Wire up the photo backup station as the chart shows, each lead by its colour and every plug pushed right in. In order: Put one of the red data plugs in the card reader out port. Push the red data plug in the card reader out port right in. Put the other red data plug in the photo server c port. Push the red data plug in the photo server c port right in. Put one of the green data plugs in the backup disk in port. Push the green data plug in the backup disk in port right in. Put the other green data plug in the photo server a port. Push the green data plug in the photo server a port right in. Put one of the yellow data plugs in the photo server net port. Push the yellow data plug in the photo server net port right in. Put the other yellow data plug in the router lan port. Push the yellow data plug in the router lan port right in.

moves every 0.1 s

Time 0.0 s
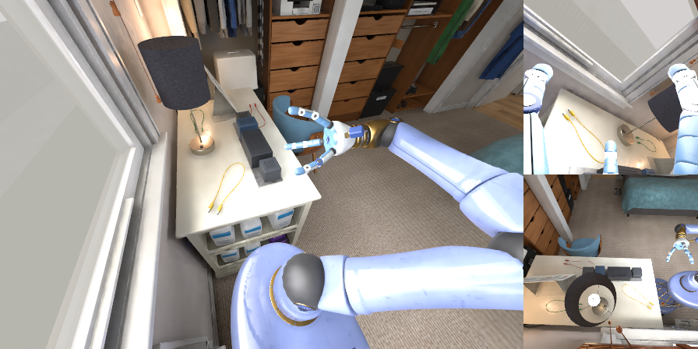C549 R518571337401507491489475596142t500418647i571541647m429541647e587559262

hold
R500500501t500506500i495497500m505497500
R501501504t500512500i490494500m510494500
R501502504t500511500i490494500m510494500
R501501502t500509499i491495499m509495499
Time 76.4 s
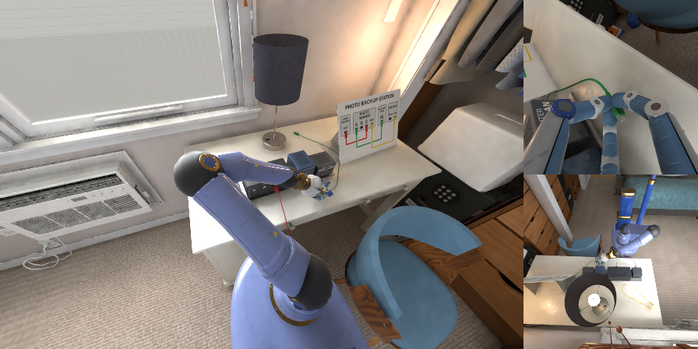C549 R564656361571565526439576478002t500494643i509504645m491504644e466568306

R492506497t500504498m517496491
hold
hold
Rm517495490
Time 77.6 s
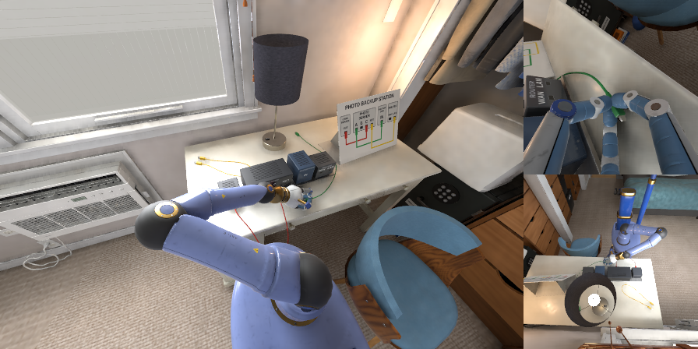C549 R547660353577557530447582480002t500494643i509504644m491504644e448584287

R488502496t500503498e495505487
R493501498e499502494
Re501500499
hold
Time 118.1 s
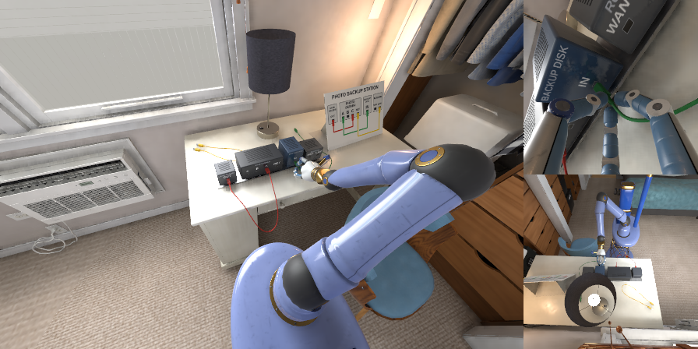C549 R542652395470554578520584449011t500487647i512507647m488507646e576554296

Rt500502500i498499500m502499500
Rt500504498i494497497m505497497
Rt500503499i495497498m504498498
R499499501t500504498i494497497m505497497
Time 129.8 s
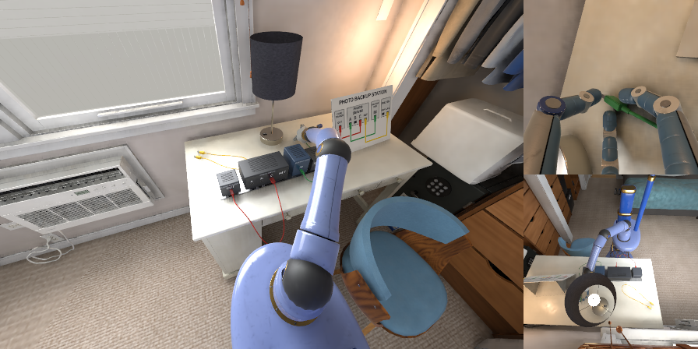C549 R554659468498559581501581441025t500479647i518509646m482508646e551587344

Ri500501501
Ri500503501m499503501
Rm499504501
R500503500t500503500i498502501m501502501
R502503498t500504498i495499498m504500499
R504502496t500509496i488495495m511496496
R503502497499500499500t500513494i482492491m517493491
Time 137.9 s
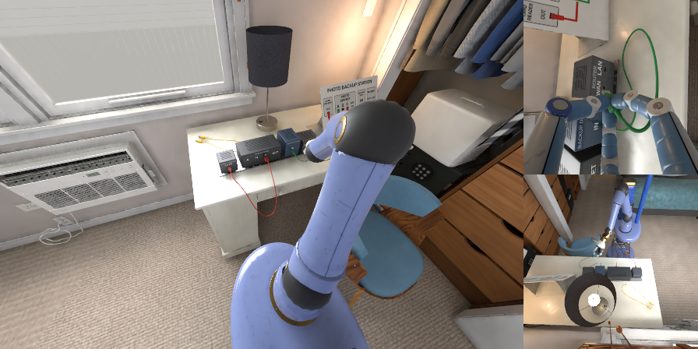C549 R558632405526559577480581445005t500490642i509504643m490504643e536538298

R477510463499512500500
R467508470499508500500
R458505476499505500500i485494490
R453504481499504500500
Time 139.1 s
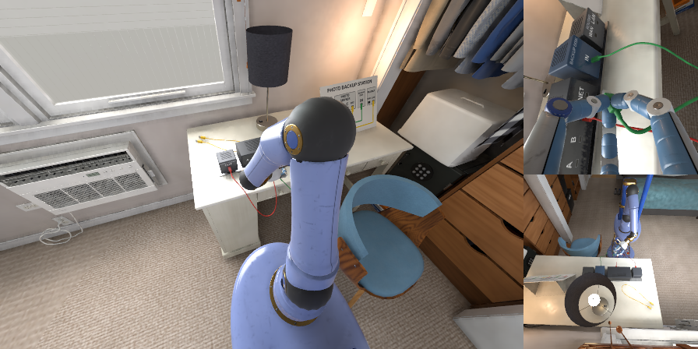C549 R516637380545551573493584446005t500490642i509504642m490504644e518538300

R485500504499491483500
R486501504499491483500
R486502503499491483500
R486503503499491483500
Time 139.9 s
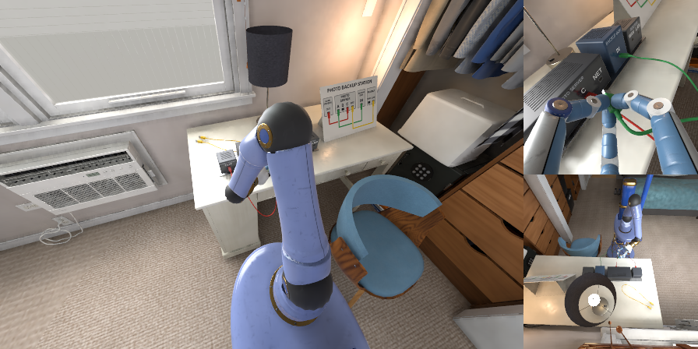C549 R505638383545532583544573448005t500490642i509504642m490504644e508546313

R487504503499491484500
R487504503499491483500e489513514
R486505503499491483500
R486506503499491483500
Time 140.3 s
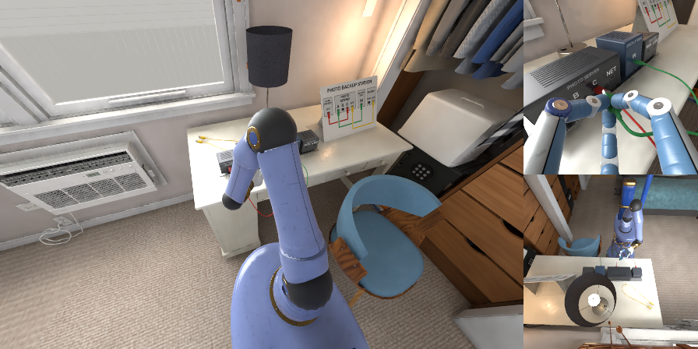C549 R499640384541523588567558454005t500490643i509504642m490504644e503551319

R487505503499491483500
R487505503499491483500
R487506503499491484500
R486507503498491484500
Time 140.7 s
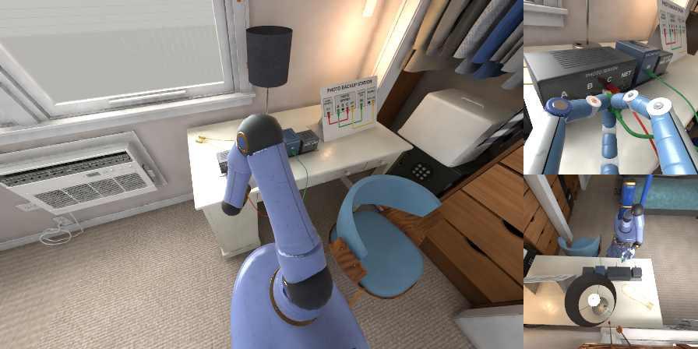C549 R492643386533514593586536464005t500490643i509504642m490504644e497557322

R487508503498491483500
R487509503499491483500
R487509503499491484500
R487509503499492484500i485494491
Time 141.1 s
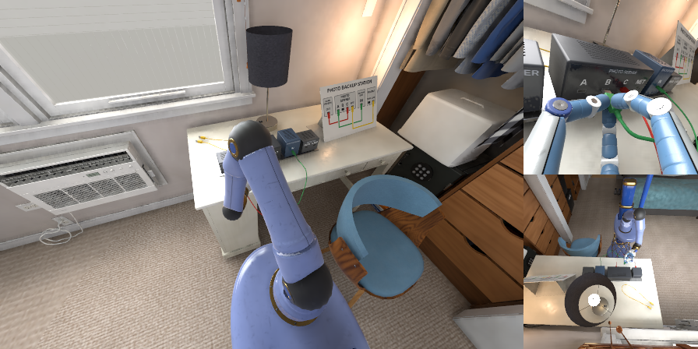C549 R486646387523509597596512476005t500490643i509504642m490504644e491562324

R490507503499493487500m516495491
R493506503499495491500
R496506503499497495500
R496506505
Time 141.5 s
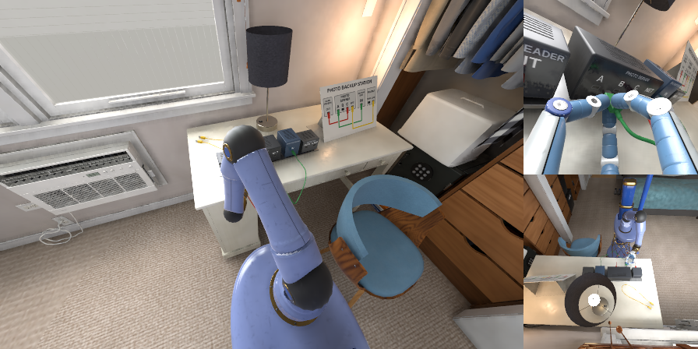C549 R482649389517507598599498483005t500490643i509504643m490504644e488565326

R497507507500499499500
R497508508
R498506505
hold
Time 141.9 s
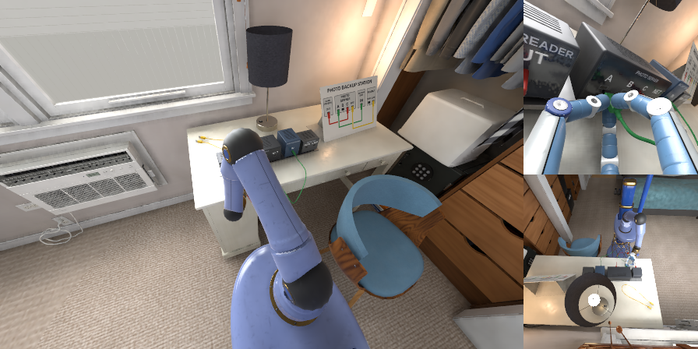C549 R481652391516507598599497484005t500490643i509504643m490504644e487568328

R500500500
hold
Rm516496491
hold
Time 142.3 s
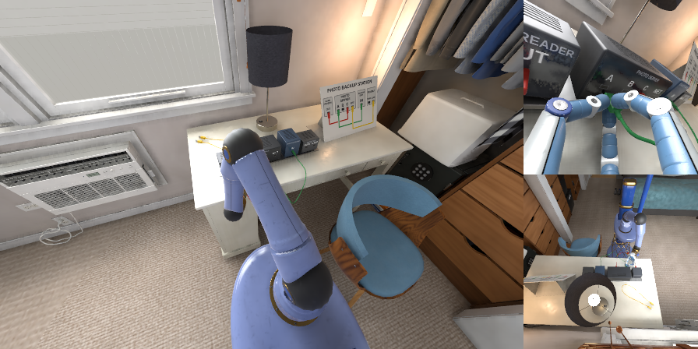C549 R481652391516507598599497484005t500490643i509504643m490504644e487568328

hold
R501499502498499500500
R501498504496497500500
R501498504
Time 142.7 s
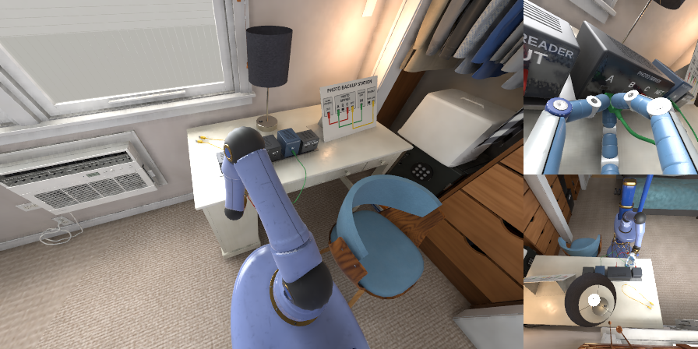C549 R481652392514510598599496486005t500490643i509504643m490504644e489566327

R499499503
R499500502
R499500502
R499500502
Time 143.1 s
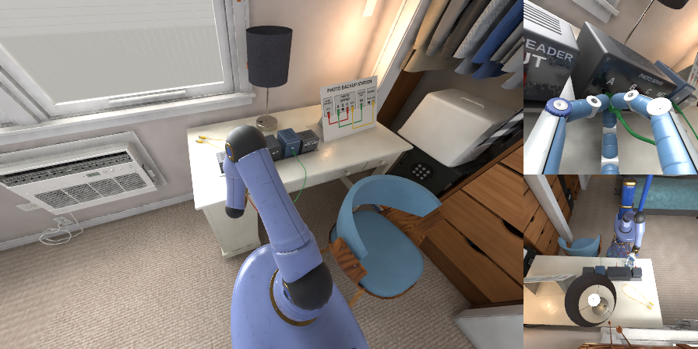C549 R481652393514510599599496487005t500490643i509504643m490504644e489566327

R499500502
R499500503t501506497
Rt501506497i484494490
R499500504t501506497
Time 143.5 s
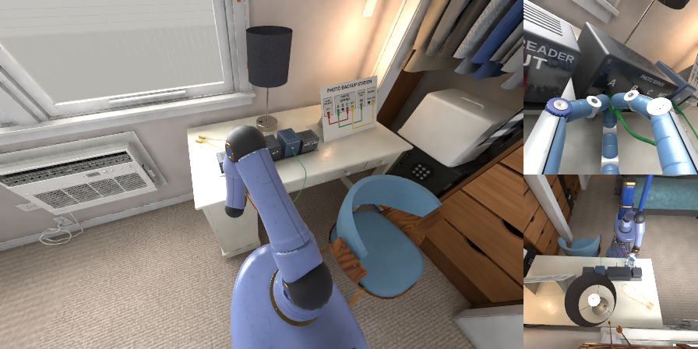C549 R480652394514510599599496487005t500490642i509504643m490504644e489566327

Rt501506497
Rt501506497m516495491
Rt501506497
Rt501506497
Rt501506497
Rt501506497
R499500504502500501500t501506497
R499501504503500501500t501506497
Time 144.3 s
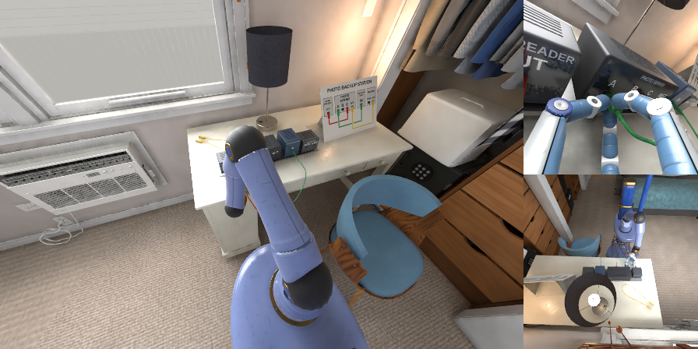C549 R480652394514510599599496487004t500491642i509504643m490504644e489567328

R499501505503500501500t501505497
R499500505503500501500t501505497
R498500505t501505497
R498500506t501505498
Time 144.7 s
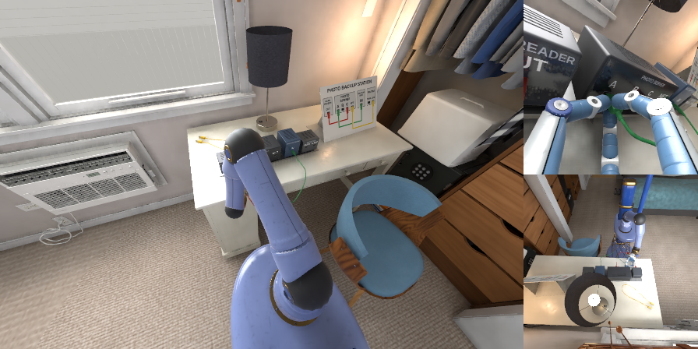C549 R480652395514506599599498486004t500491642i509505643m490505644e488569329

Rt501505498
Rt501504498
Rt501504498
Rt501504498
Rt501507496i481491487m520493487
R500500502t501516490i472485476m529487476
R501499501t501512493i477488483m524489483
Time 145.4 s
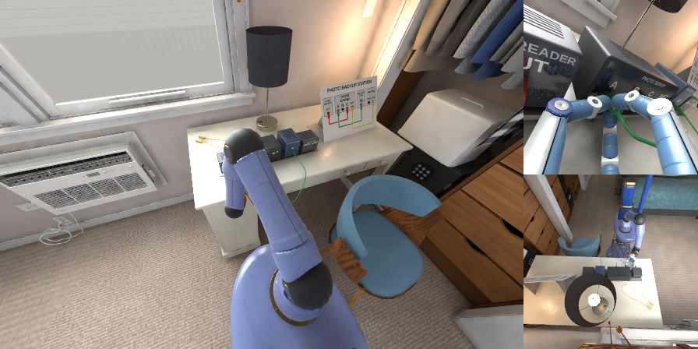C549 R479652395514506599599498486003t500492642i509505642m490504643e488569329

R501499500t500504498i491496495m509497496
R501498499500500501500t500499500i500501500m499501500
R504498493499500504500t500498500i501501500m499501500
R506498486497500508500t500498500i502501500m499501500
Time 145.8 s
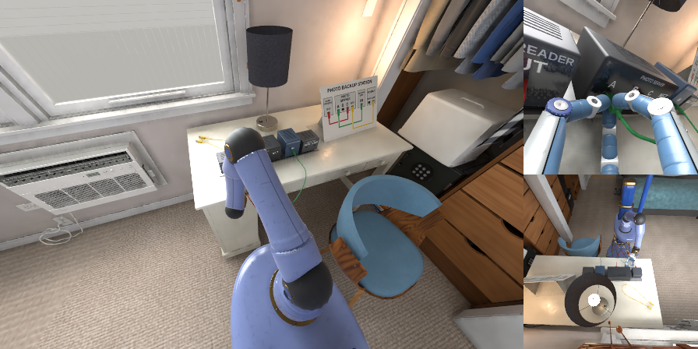C549 R480652393513507599599501487007t500490642i510505643m487505644e489568328

R506499486495501513500i501501500
R504499491494502516500t500499500m500501500
R503499496494502517500t500496502i502502502m498502501
R502498499493501517500t500494503i504503503m496503502
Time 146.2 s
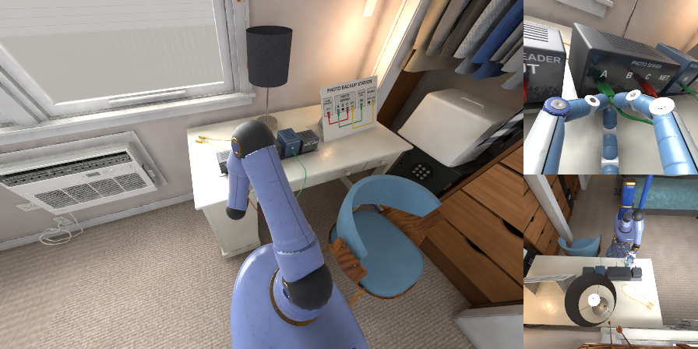C549 R482652389512518598596521484010t500488643i511506643m487506644e494561326

R501498501493501518500t500493503i505503503m496504502
R501498501493501518500i504502502
R501499500493501518500t500496501i503502501m498502501
R502498500493502518500t500498501
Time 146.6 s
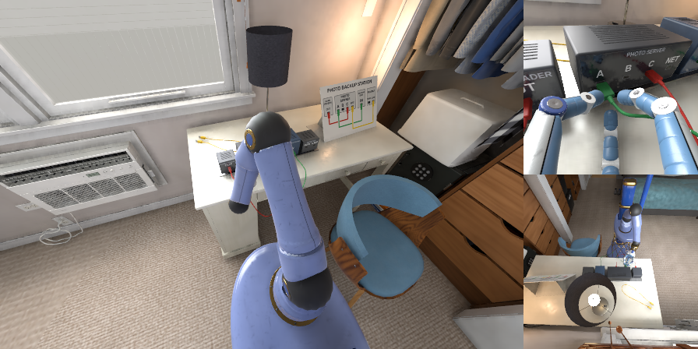C549 R482652389508529595589541480021t500482646i516509646m484509646e503555323

R502498501493501517500
R502498501493501517500
R502499500493501518500
R502499500493501518500
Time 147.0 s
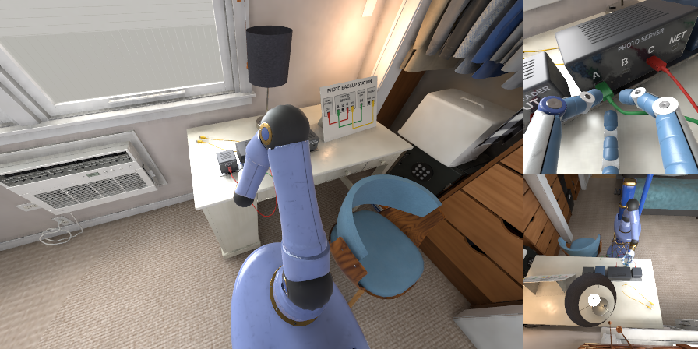C549 R483651390500541591573562472024t500480646i517510646m483510646e510550319

R501499500493501518500
R502498501493501518500
R502499501493501518500
R502499500493501517500
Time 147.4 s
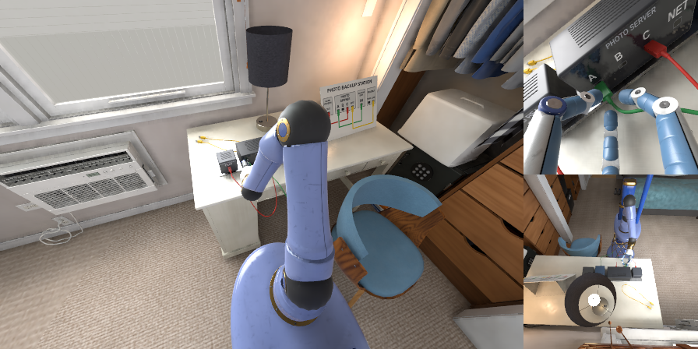C549 R483651390489549587554576464024t500480646i517510646m483510646e518546316

R501499500493501517500
R502499500493501518500
R503499501493501518500
R502499500493501516500
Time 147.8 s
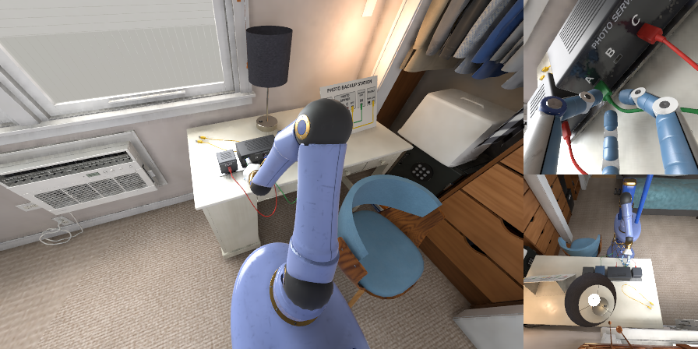C549 R483651390478554581533583454024t500480646i517510646m483510646e527545314

R501499500495501513500
R501500500496500510500
R501500500498500506500
hold
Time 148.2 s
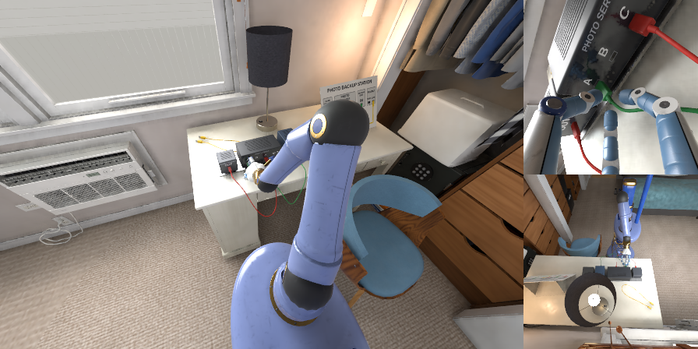C549 R484650390471555578520584449024t500480646i517510646m483510646e532545314

hold
hold
hold
hold
R499502503
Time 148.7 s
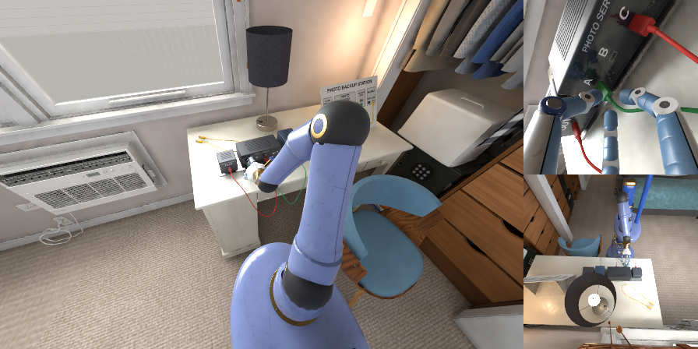C549 R484650390470555578519584449024t500480646i517510646m483510646e533545314

R498504504500499500500t500505498i494496497m506496497
R498503503t500502500i498499500m502499500
Rt500504501i497498501m503498501
Rm502499501
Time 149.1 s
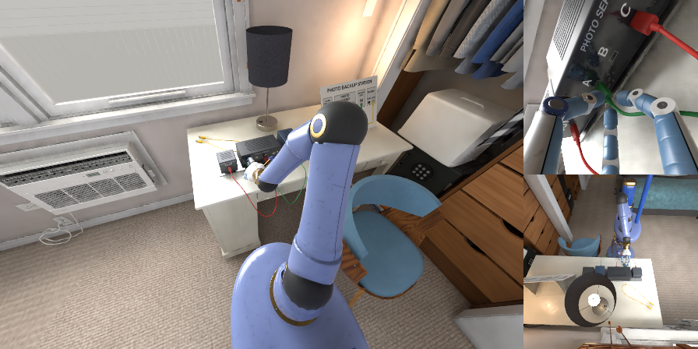C549 R483651391470555578520584449017t500483646i514508646m486508646e533546316

Rt500504500i497498500m503498500
Rt500503499i497498499m503498499
Rt500513493i483490490m516491490
Rt500502500i498499500m501500500
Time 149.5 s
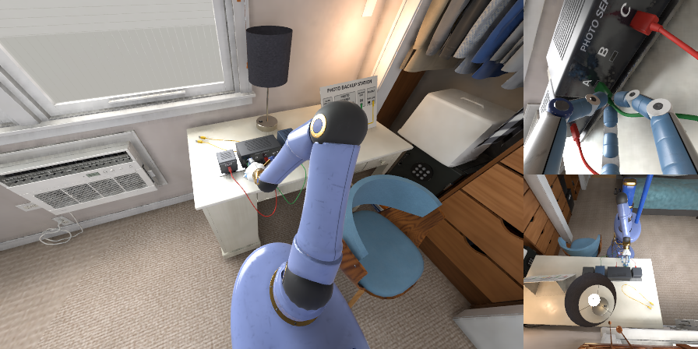C549 R483651391470555578520584449005t500489645i509505645m491505645e533546316

Rt500503499i496498498m504498498
R500500501t500501500i495498498m505498498
Rt500503499i493496496m507496497
R499498501t500504499i492496496m508496496
